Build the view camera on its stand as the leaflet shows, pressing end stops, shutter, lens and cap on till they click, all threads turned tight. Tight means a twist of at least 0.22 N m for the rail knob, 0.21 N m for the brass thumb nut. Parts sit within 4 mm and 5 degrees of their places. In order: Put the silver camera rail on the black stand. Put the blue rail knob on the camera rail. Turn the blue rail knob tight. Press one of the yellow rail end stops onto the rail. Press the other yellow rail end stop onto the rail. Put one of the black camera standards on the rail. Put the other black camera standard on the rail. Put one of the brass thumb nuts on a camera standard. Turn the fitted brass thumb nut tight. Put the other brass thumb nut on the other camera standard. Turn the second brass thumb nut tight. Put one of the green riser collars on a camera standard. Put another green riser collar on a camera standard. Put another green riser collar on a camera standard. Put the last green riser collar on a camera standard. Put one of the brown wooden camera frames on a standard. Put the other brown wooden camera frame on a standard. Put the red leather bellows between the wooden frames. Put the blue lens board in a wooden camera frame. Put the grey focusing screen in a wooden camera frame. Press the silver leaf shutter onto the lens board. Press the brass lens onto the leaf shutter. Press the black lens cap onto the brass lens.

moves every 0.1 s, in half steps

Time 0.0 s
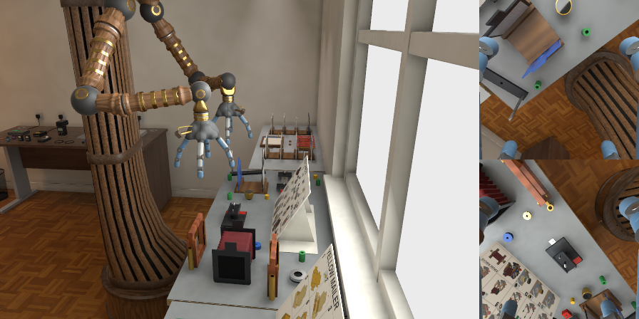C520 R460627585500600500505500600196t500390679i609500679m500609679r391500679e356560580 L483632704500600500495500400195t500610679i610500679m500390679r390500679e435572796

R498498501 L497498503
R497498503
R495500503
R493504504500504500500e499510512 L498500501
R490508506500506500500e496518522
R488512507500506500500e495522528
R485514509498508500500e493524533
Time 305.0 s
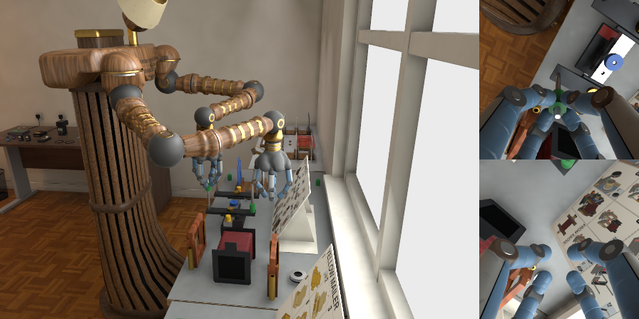C520 R526650562500600500599500484037t500472679i528500679m500528679r472500679e440583503 L461656601500600499542500591018t500516679i519500679m500479679r482499679e512573691

L498578501
L497578503
L497566503e494536500
L498552501
L498536501
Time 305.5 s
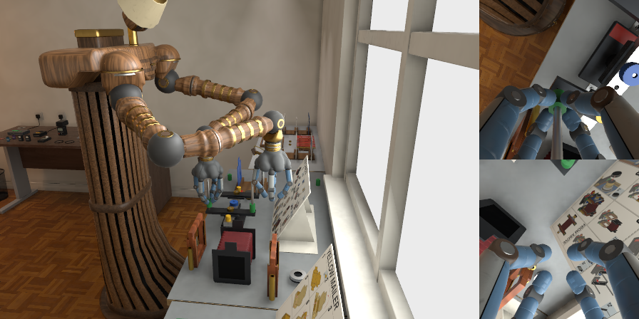C520 R526651562500600500599500484037t500472679i528500679m500528679r472500679e439583503 L461674601500600499542500591018t500516679i519500679m500479679r482499679e511584691

L497524503t500493496i488498493m501517491r513496493
L497512503t500498499i496499498m500506497r505499498
L497504503t500501500i501500500m500499500r499500500
Lt500501500i501500500m500499500r499500500
Lt500502500i502500500m500498500r498500500
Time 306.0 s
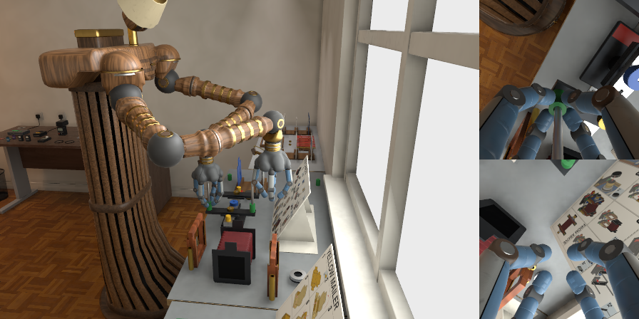C520 R525651562500600500599500484037t500472679i528500679m500528679r472500679e439583503 L461677602500600499542501591022t500518679i520500679m500477680r480500679e510586691

Lt500502500i502500500m500498500
L498498501t500507499i506500499m500495499r495500499
Lt500508500i507500500m500494499r493500499
Lt500507500m500496500r494500500
Lm500499500
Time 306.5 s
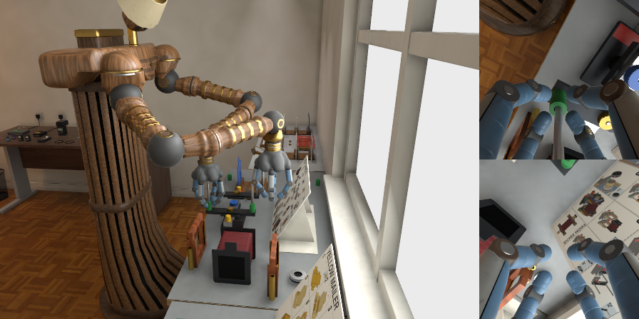C520 R526651562500600500599500484037t500472679i528500679m500528679r472500679e440583503 L461677601500600499542501591036t500527679i527500679m500471679r473500679e510586691

Li501500500
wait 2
L500472502
L500444502e508468502
L498432501e508460500
L498430501e506462500
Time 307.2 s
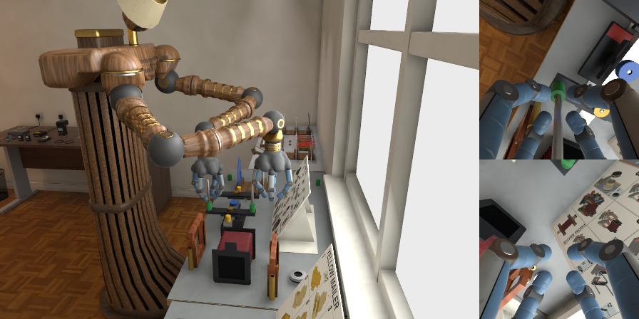C520 R526651562500600500599500484037t500472679i528500679m500528679r472500679e440583503 L461667601501600498542501591036t500528679i528500679m500472679r473500679e511581692

L497428503e506464501
L500428502e506462501
L500430502e504466501
L501428504t500502500i501500500m500499500r498500500e505462505
L509430513500502500500e506462516
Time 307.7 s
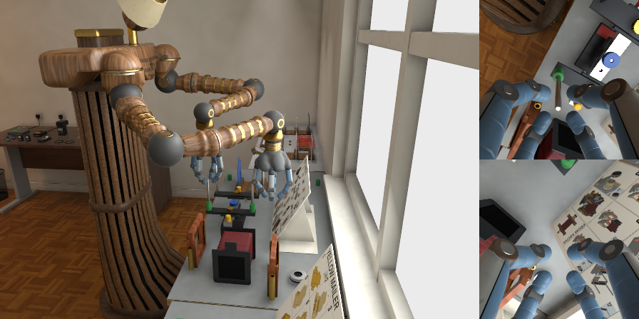C520 R526651562500600500599500484037t500472679i528500679m500528679r472500679e440583503 L461647602501600498542501591037t500528679i528500679m500472679r472500679e513570692

L521434522500506498500e509462529
Re504502501 L541446535500508498500e511466546
L556460547500508498500
L569476559499508496500
L576488565499508496500
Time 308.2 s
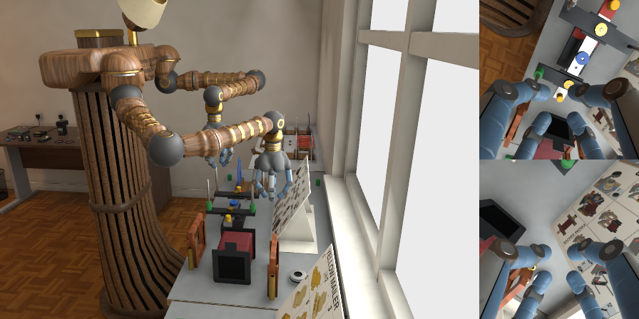C520 R526651562500600500599500484037t500472679i528500679m500528679r472500679e440583503 L474635612503600498548501588039t500530679i529500679m500471679r471500679e516562708

L580500568501508496500e505498594
L580506568501508496500e500496595
L578512567501508496500e496502588
L578514567501508496500e492506587
L580516568499508496500e489506584
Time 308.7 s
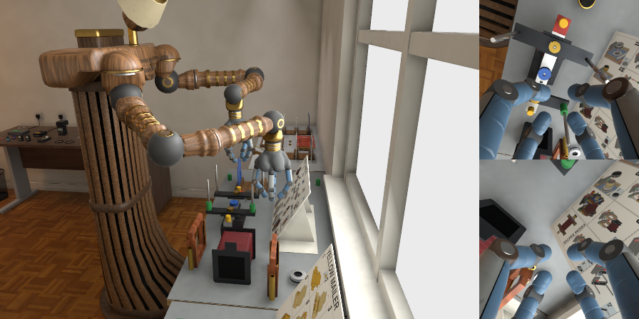C520 R526651562500600500599500484037t500472679i528500679m500528679r472500679e439583503 L496637630505600497555500584039t500530679i529500679m500471679r471500679e515562734

L580520568499506496500e485506581
L578522567499506496500
L578522566501506496500
L576524565501506496500
L576524565499506496500e479510557
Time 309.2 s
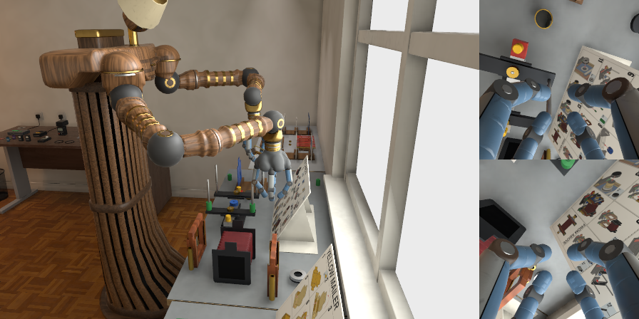C520 R526651562500600500599500484037t500472679i528500679m500528679r472500679e439583503 L519643648508600496560498580039t500530679i529500679m500471679r471500679e510565754

Re507506506 L578526566499506496500e480506555
L578528567499506496500
L576530567501506496500
L576526565501506494500
L577530563500508494500e484512531
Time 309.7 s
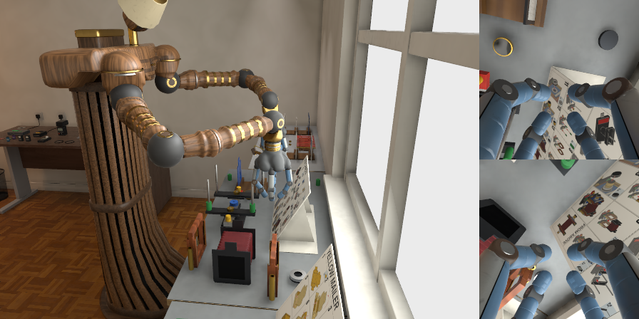C520 R526651562500600500599500484037t500472679i528500679m500528679r472500679e439583503 L541651666510599496565497576039t500530679i529500679m500471679r471500679e504568768

L575532563499508496500e484512529
L574532565499506496500e486518523
L574532565499506496500e490518516
L577532563501506494500
L575534561501506494500
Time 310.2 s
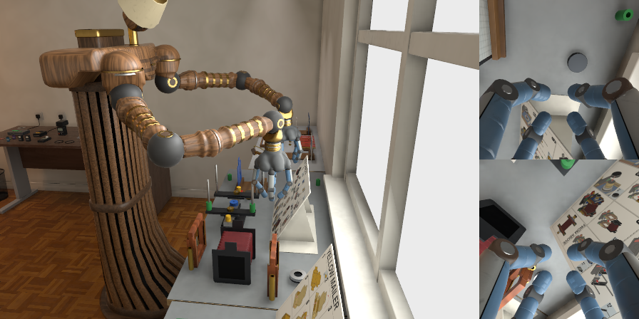C520 R526651562500600500599500484037t500472679i528500679m500528679r472500679e439583503 L562661683513599495570495571039t500530679i529500679m500471679r471500679e500571775

L575536561499506496500
L575536561499506496500
L573538560501506494500e502522490
L573540560501508494500e503524486
L574542558500508494500e507526481
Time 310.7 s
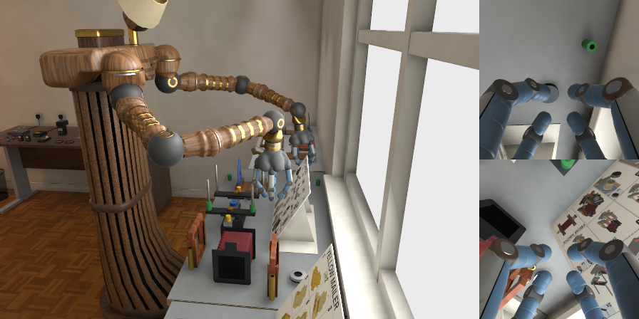C520 R526651562500600500599500484037t500472679i528500679m500528679r472500679e439583503 L584671700515599494575493566039t500530679i529500679m500471679r471500679e499578775

L571544553500506494500
L566548548502508492500
L559550542502508492500
L539548525500506494500
L521540507
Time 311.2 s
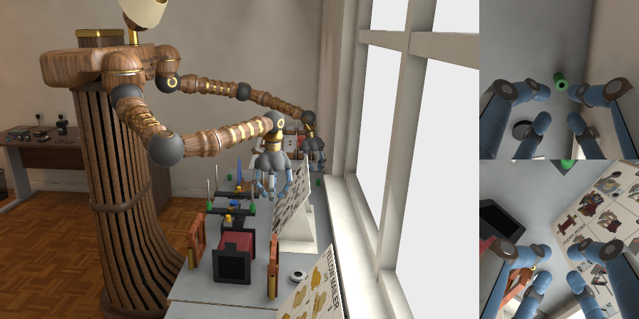C520 R526651562500600500599500484037t500472679i528500679m500528679r472500679e439583503 L601685712518598492579490560039t500530679i529500679m500471679r471500679e501587769

L507522498
hold
hold
L496498499500500498500
L498498501
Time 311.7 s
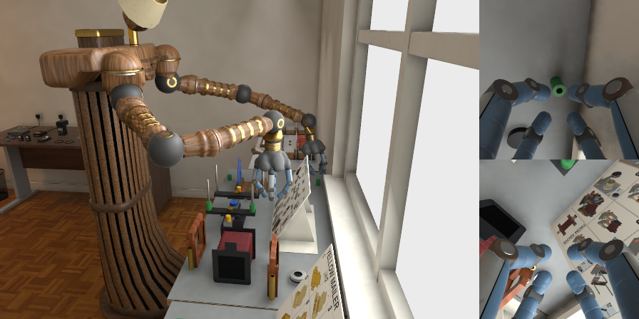C520 R525651562500600500599500484037t500472679i528500679m500528679r472500679e439583503 L602688712519598493579489560039t500530679i529500679m500471679r471500679e501589767

L498502500
L503520497502502500500
L506540493e512524460
L505544495502502499500e509520465
L505536497
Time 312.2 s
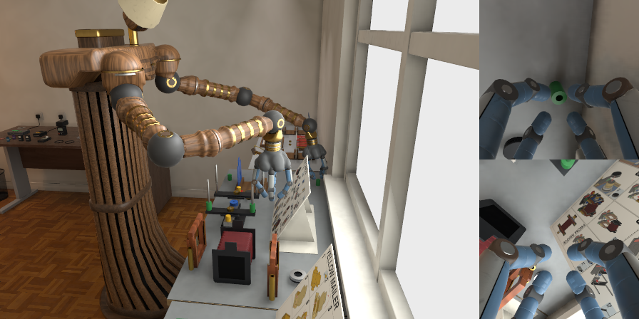C520 R526651562500600500599500484037t500472679i528500679m500528679r472500679e439583503 L603696711519598494580488559039t500530679i529500679m500471679r471500679e502592763

L502530499
L502526499
L500514498
hold
L498498501
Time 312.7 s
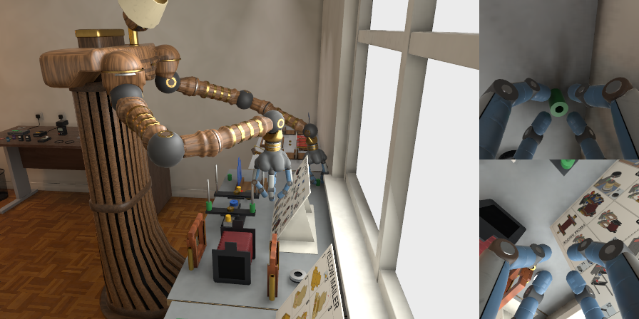C520 R526651562500600500599500484037t500472679i528500679m500528679r472500679e439583503 L604701711519598494580488559039t500530679i529500679m500471679r471500679e503596759

R498498501 Lt500497500i498500500m500503500r503500500
Lt500492500i492500500m500509500r508500500
Lt500488500i489500500m500512500r512500500
Lt500488500i488500500m500513500r512500500
Lt500498499i497500498m500504498r504500498
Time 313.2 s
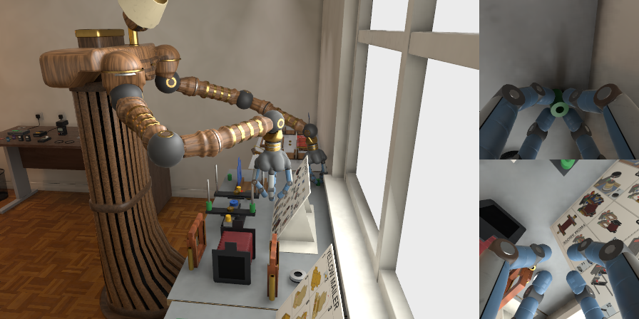C520 R526651562500600500599500484037t500472679i528500679m500528679r472500679e439583503 L604701711519598494580488559019t500519680i520500679m500480680r480500680e503596760

Lt500495496i492500495m500509494r508500495
Lt500491493i486500491m500515490r514500491
hold
Lt500493496i489500494m500511494r509500495
Lt500494497
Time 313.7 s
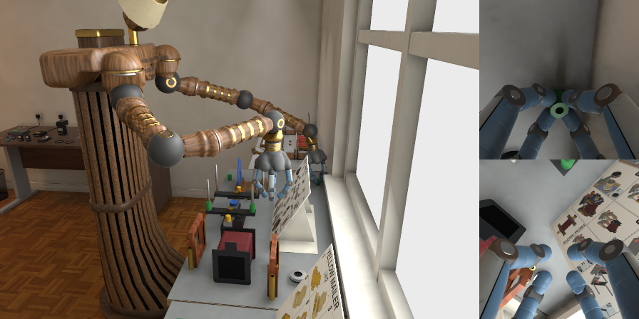C520 R526651562500600500599500484037t500472679i528500679m500528679r472500679e439583503 L604701711519598494580488559017t500518678i519500678m500481678r482500678e503596760

hold
hold
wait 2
L496496499
hold
hold
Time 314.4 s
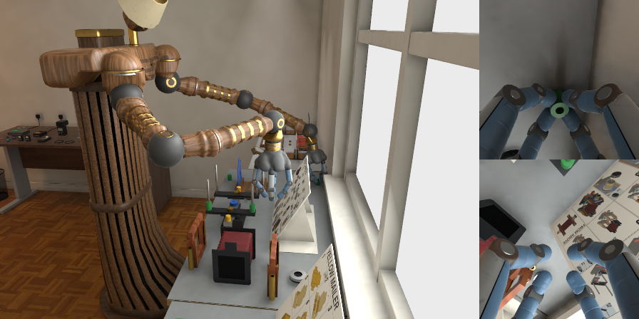C520 R526651562500600500599500484037t500472679i528500679m500528679r472500679e439583503 L604701710519598494580488559018t500519678i519500678m500481678r482500678e503595760

hold
L496476499
L493452496
L481438487t500493496i488499494m500512493r510501495
L464436472500500502500t500492496m500513493e501464519
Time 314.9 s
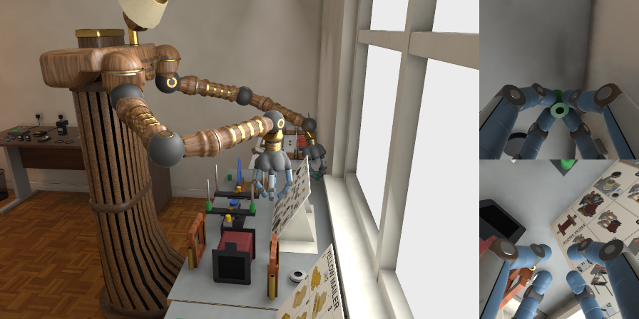C520 R526651562500600500599500484037t500472679i528500679m500528679r472500679e439583503 L601691708520598494580487559017t500519678i519500678m500482678r482500678e502591764

L448436460t500491496i487499493m500514493r511501494e501460521
L439434449t500490495i485499492m500515492r513500493e499462520
L431436445i484499491m500516491r514500492e503466513
L430438443501500504500t500490494e502468507
L430442443e503468503
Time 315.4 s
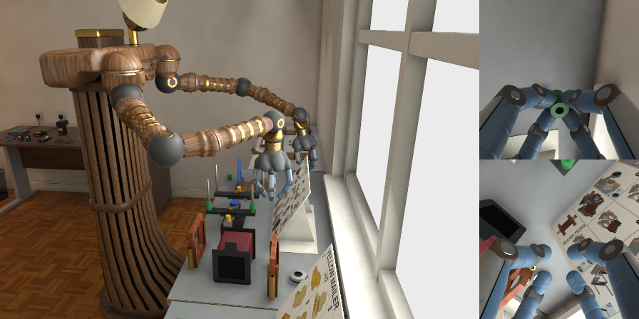C520 R525651562500600500599500484037t500472679i528500679m500528679r472500679e439583503 L584674694519598495580488559017t500518678i519500678m500482678r482500677e501580772

L429444440
L427446440
L427446440499502504500
L425446439e513470483
L425448437
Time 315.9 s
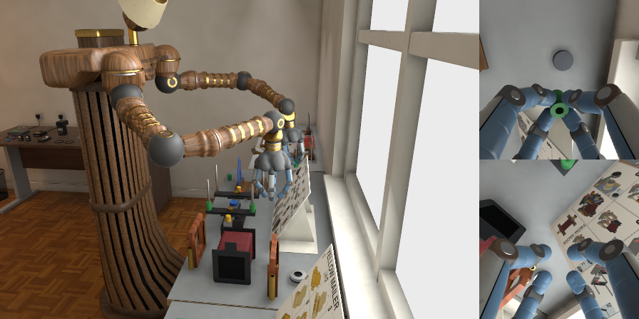C520 R526650562500600500599500484037t500472679i528500679m500528679r472500679e439583503 L565660678518598495580488558017t500518677i519500678m500482678r482500677e502571772

L425450437
L425452439501500504500
L425450439e520474464
L423452437e518474461
L423454437e521478458
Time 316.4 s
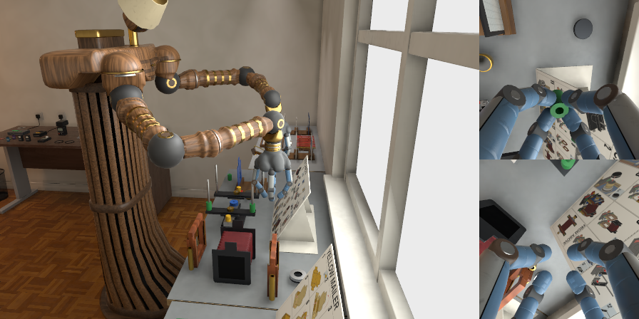C520 R526650562500600500599500484037t500472679i528500679m500528679r472500679e439584503 L545646661517598495580489558017t500518677i519500678m500482678r482500677e505564766

L423454437499500504500
L421460438
L423456437
L421462436i484500491m501517490r513501493e520478437
L423470439501502502500
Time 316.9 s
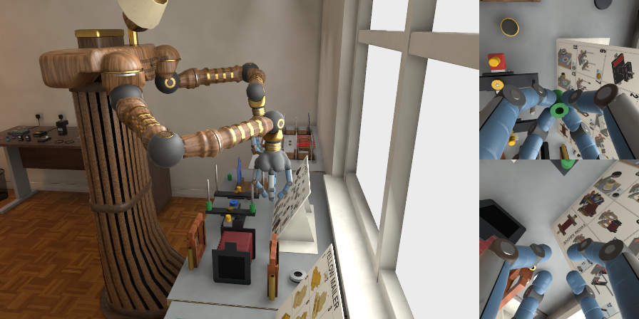C520 R526651562500600500599500484037t500472679i528500679m500528679r472500679e439584503 L524636643516599495580490558017t500518677i519500678m500482678r482500677e511558752

L433484448
L446498459
L467516477499500504500
L485526492
L496518501
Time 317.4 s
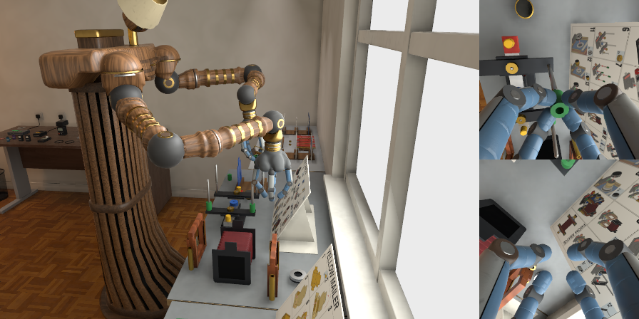C520 R526651562500600500599500484037t500472679i528500679m500528679r472500679e439584503 L514639635514599496581491558017t500518678i519500678m500482678r482500677e513559742

hold
hold
hold
hold
L500500502
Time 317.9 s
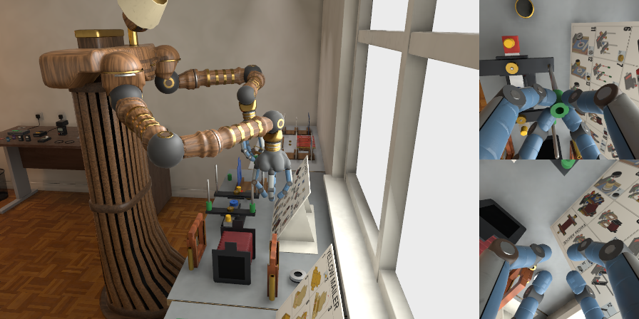C520 R525651562500600500599500484037t500472679i528500679m500528679r472500679e439584503 L514639635514599495581491558017t500518678i519500678m500482678r482500677e514560742

L500504502
L497506503
L497508503
L499508504
L500508502
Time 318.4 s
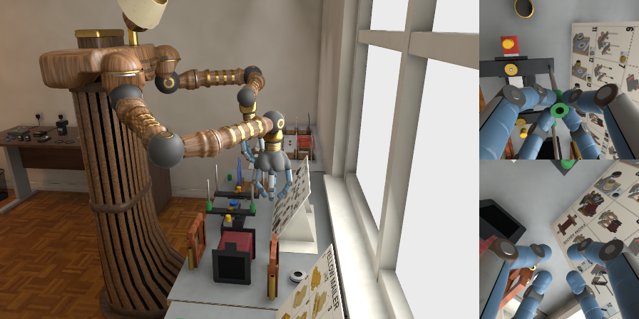C520 R525651562500600500599500484037t500472679i528500679m500528679r472500679e439584503 L514641635514599495581491558017t500518678i519500678m500482678r482500677e514561742

L498508501
L497508503e500498498
L497508503e502502499
L497508503e500508498
L498508501
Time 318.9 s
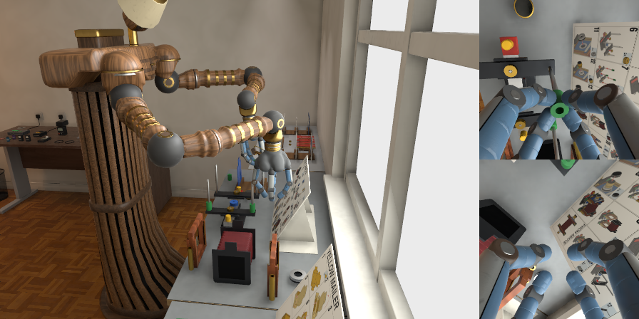C520 R525651562500600500599500484037t500472679i528500679m500528679r472500679e439583503 L514644635514599496581491558017t500518678i519500678m500482678r482500677e514562742

L500506502r512501494
hold
hold
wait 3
L497500503
hold
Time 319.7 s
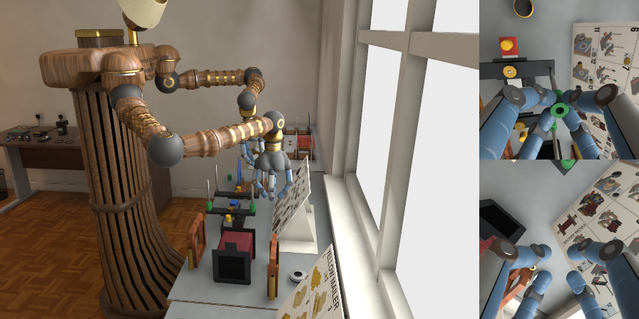C520 R526651562500600500599500484037t500472679i528500679m500528679r472500679e439583503 L514645635514599495581491558017t500518678i519500678m500482678r482500678e514562742

hold
L499498504
hold
L497502503
L498526501
L498552501
L497570503e500540494
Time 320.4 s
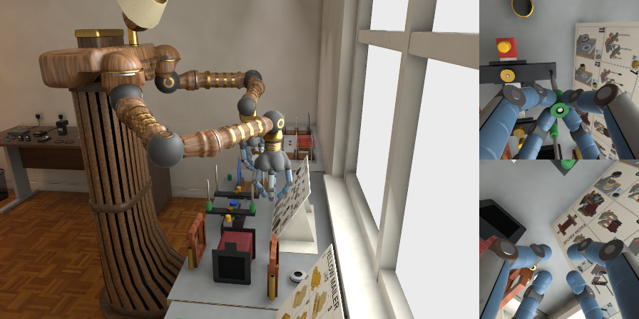C520 R525651562500600500599500484037t500472679i528500679m500528679r472500679e439583503 L514653635514599495581491558017t500518678i519500678m500482678r482500678e514566741

L499576504e498542491
L500578502e497548495
L498576501t501490495i483499490m500516491e496550491
L497566503e496540491
L497552503
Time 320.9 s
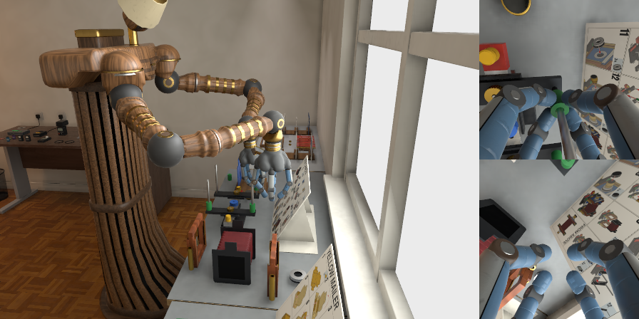C520 R526651562500600500599500484037t500472679i528500679m500528679r472500679e439583503 L514673636514599496581491558017t500518678i518500678m500482678r482500678e513578740

L497536503
L499526504t501492496i488499493m501512493r509500495
L500512502t500497499i496500498m500504498r503500499
Lt500501500i501500500m500499500r499500500
Lt500501500i501500500m500499500r499500500
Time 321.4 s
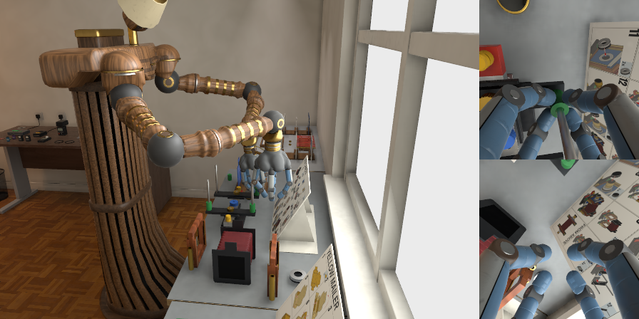C520 R525651562500600500599500484037t500472679i528500679m500528679r472500679e439583503 L514678636514599495581491558020t500520678i520500678m500480679r480500678e512582739

Lt500502500i502500500m500499500r498500500
L499500504t500502500m500498500r498500500
Lt500506500i506500500m500494500r494500500
Lt500506500m500494500r494500500
Lm500495500
Li503500501r497500501
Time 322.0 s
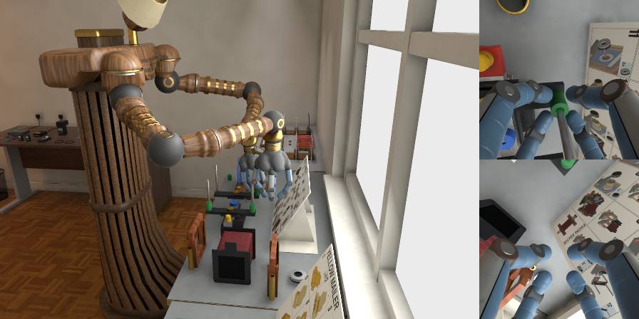C520 R525651562500600500599500484037t500472679i528500679m500528679r472500679e439583503 L514678636514599495581491558033t500527678i526500678m500474678r474500678e512582740

hold
Lt500501501
Lm500499500
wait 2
L498470501
L498442501
L500428502
L498428501e505456503
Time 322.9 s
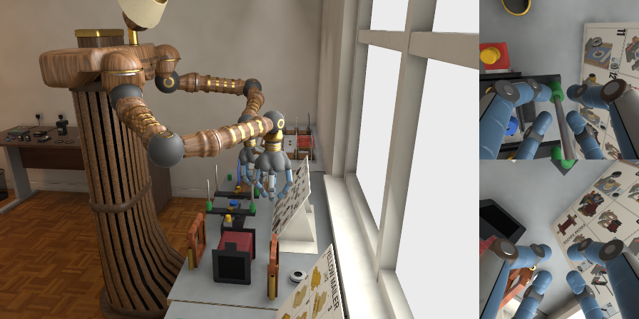C520 R526651562500600500599500484037t500472679i528500679m500528679r472500679e439583503 L514668636514599495581491558036t500528679i527500679m500472678r473500679e513577741

L500426502
L500426502
L498428501
L499430506e501458504
L496444517
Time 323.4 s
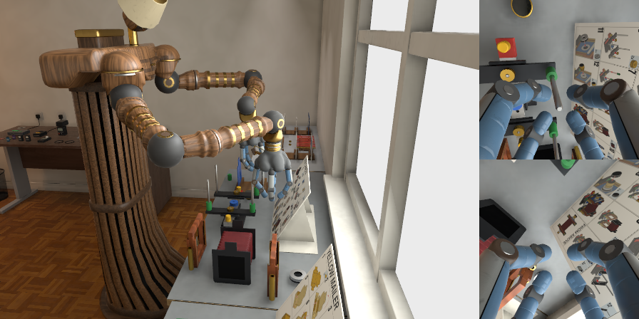C520 R526651562500600500599500484037t500472679i528500679m500528679r472500679e439583503 L514648636514599495581491558036t500528679i527500679m500472678r473500679e513564742

L491460535501500502500t500501499i502500500m500498500r498500500
L482478561
L476488585501502502500t500501500
L471498598501502504500e468498591
L469506604e461494595
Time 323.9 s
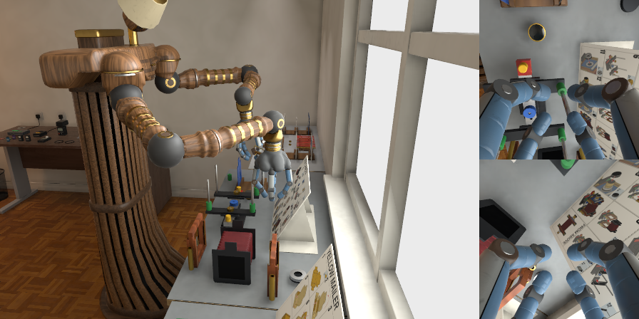C520 R526651562500600500599500484037t500472679i528500679m500528679r472500679e439583503 L509642653512599496582492557039t500529679i529500679m500470678r471500679e508560760

L471514604503500505500
L475520605503500505500
L483524605503500505500
L491522607503500505500
L495524606503498505500e431500590
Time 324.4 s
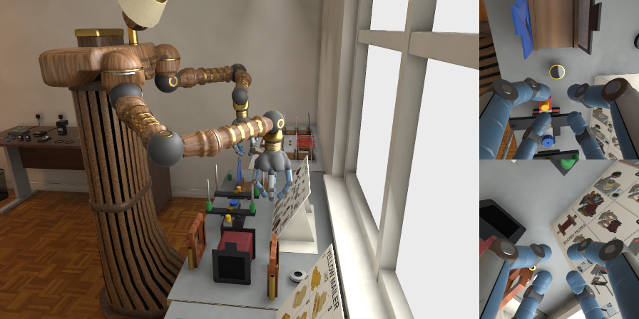C520 R526651562500600500599500484037t500472679i528500679m500528679r472500679e439583503 L504648682509600497582495557039t500529679i529500679m500470678r471500679e492562787

L500524605501498504500e425496584
L504522606501498504500e422498579
L504522606503498503500e421498573
L499524607503496503500e420498562
L493526606e414496561
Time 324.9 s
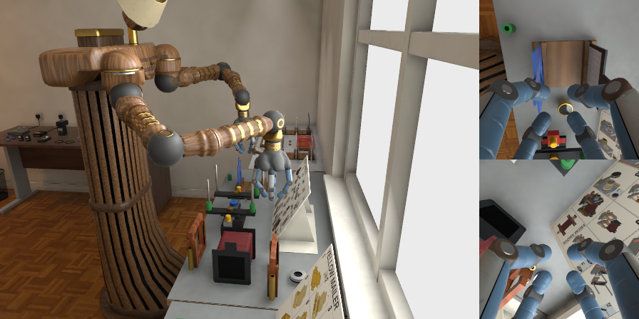C520 R525651562500600500599500484037t500472679i528500679m500528679r472500679e439583503 L504655712505600498581497559039t500529679i529500679m500470678r471500679e469561809

L482526601501498502500e414496554
L467528595503498505500e418496547
L449534580
L431538559501500502500
L421538535501502502500
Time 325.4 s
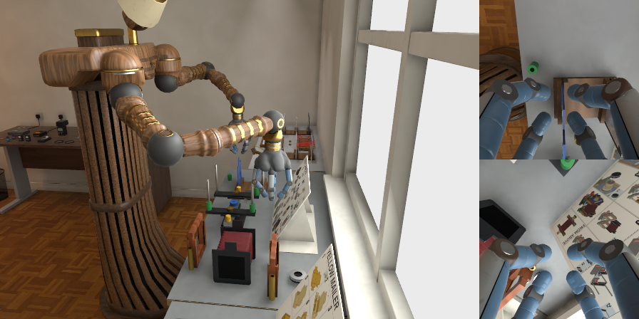C520 R526651563500600500599500484037t500472679i528500679m500528679r472500679e439583503 L494664735502600499580499560039t500529679i529500679m500470678r471500679e444561823

L419538516503502503500
L439538503
L468538498501500502500
L486550498
L496560499
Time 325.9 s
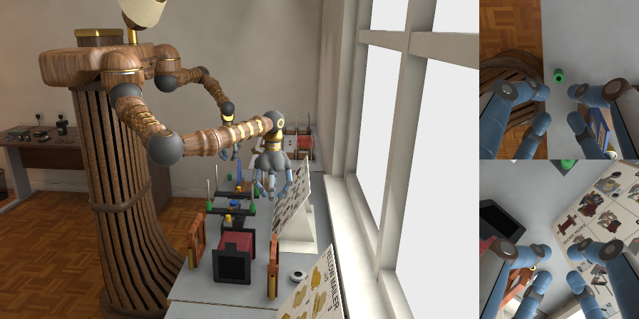C520 R526650562500600500599500484037t500472679i528500679m500528679r472500679e439583503 L480676737500600500581500559039t500529679i529500679m500470678r471500679e437569825

L498560500
L496552499
L496530499
hold
L498498500
